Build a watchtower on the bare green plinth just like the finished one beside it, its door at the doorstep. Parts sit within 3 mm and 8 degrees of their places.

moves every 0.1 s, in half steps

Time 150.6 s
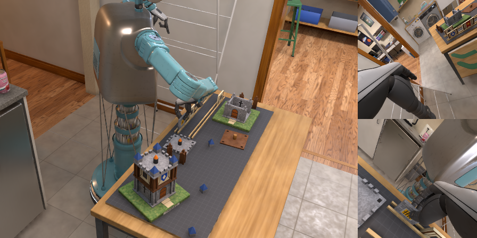C535 R524749603500600500411500545004t515536624i524555625m506555625e519670539 L488710774500600500400500508064t515508624i515400626m506457574e407703772

R500488500m500495498
R504472502500506500500
R514454504500516500500
R527450508500530500500
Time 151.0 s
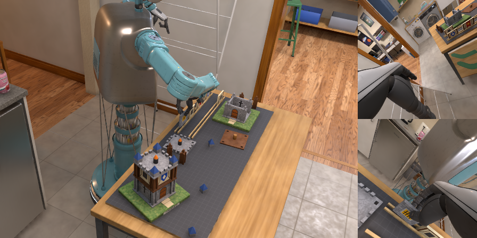C535 R526742603500600500415500552004t515536624i524555625m506555625e517669537 L488710774500600500400500508064t515508624i515400626m506457574e407703772

R542460513500546500500
R552472515500558500500
R558476518500562500500
R558478518500562500500
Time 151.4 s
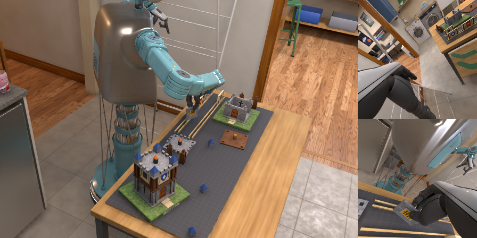C535 R537736606500600500443500582004t515536624i524555625m506555625e513667535 L488710774500600500400500508064t515508624i515400626m506457574e407703772

R558476518500562500500
R558476518501564498500
R556476517501564498500
R554476516500562500500
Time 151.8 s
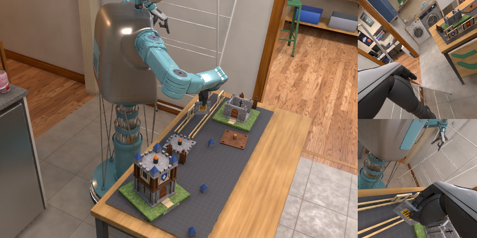C535 R549731610500600500486500599004t515536624i524555625m506555625e511666535 L488710774500600500400500508064t515508624i515400626m506457574e407703772

R556478517500560500500
R555478519500562500500
R555478519501562498500
R555476519501562498500
